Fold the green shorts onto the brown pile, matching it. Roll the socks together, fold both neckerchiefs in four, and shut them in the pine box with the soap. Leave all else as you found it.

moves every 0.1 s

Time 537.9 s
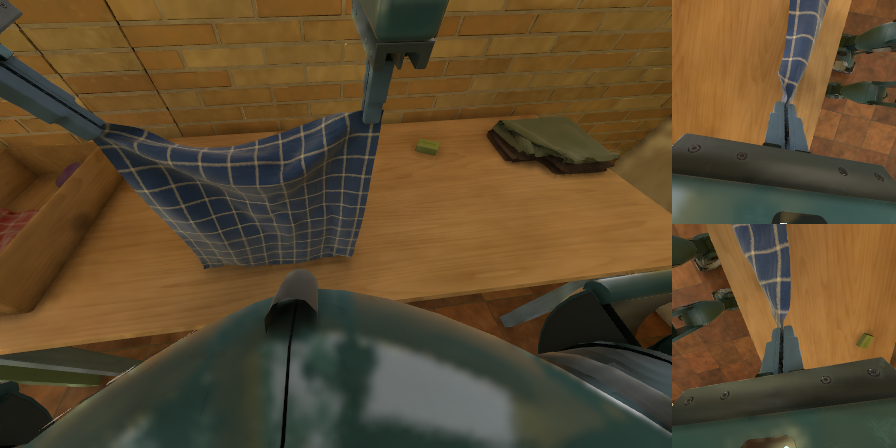C552 R506533325497598517487482598002e582489305 L427533314531593521513518402002e366518254 E492552

hold
hold
hold
hold
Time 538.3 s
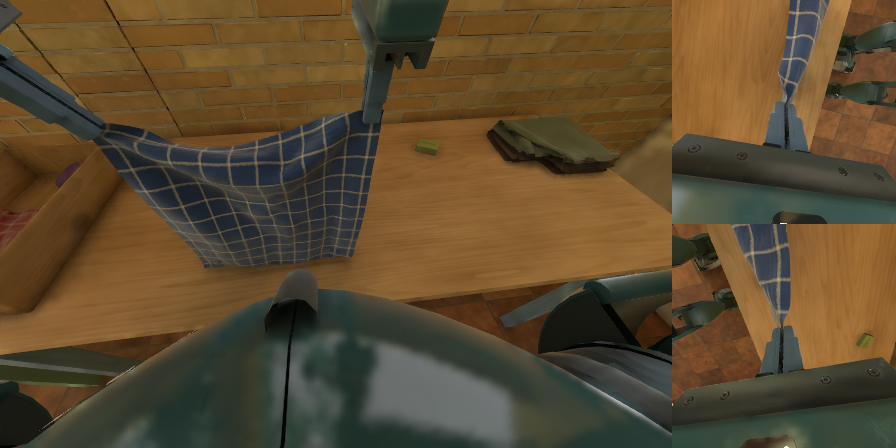C552 R506533325497598517487482598002e582489305 L427533314531593521513518402002e366518254 E492552

hold
hold
hold
hold
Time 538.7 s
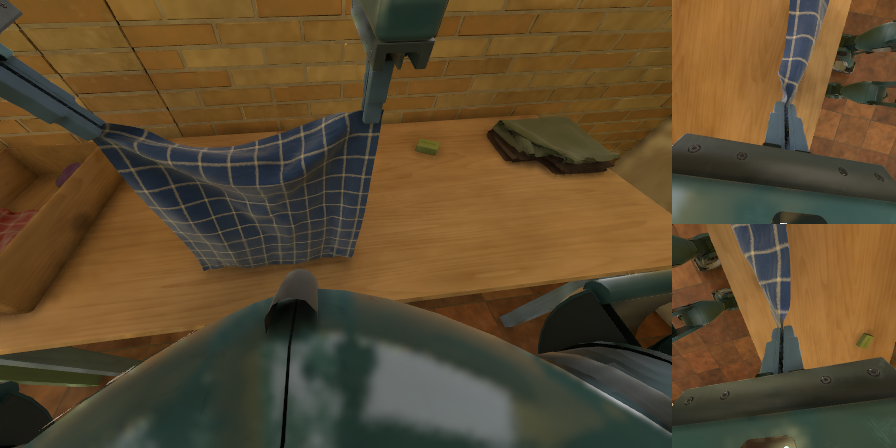C552 R506533325497598518487482598002e582489305 L427533314531593521513518402002e366518254 E492552

hold
hold
hold
hold
R500502503 L499502503
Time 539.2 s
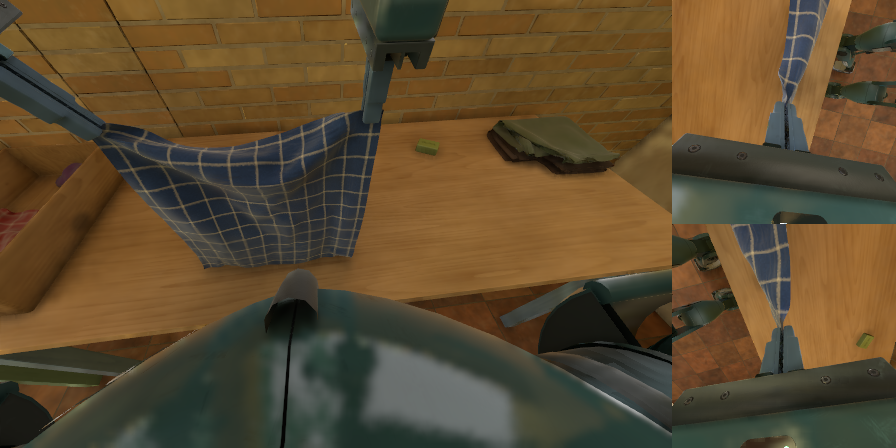C552 R506533325497598518487482597002e582489305 L427533314531593521513518402002e366518254 E492552

R500505508 L497505508501500500500
R499509514501500500500 L496509514502500500500
R499512518503500500500 L495512518502500500500
R498514522503500500500e497505505 L495515521502500500500
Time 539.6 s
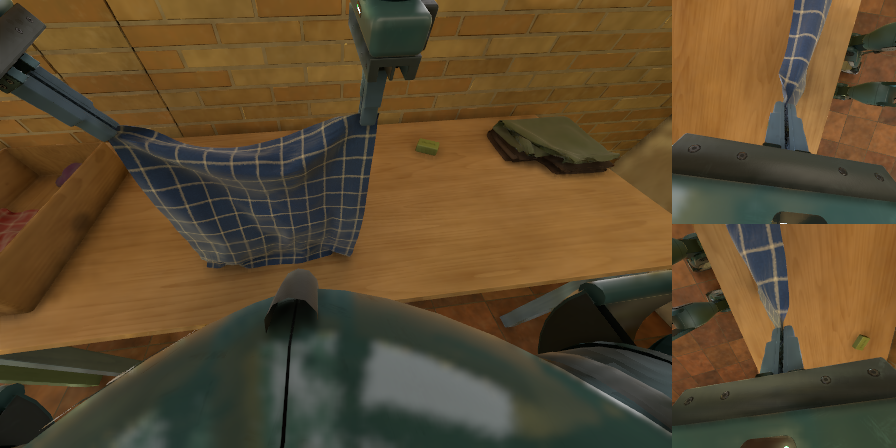C552 R506537331497598520487480597002e581491307 L425537321531592523513520403002e366520255 E492552

R498516525503500500500e496505506 L496516524502500500500
R497517525e495507507 L496517525503500501500
R497517525502500501500 L497517525
R497517525502500501500 L497518525502500500500
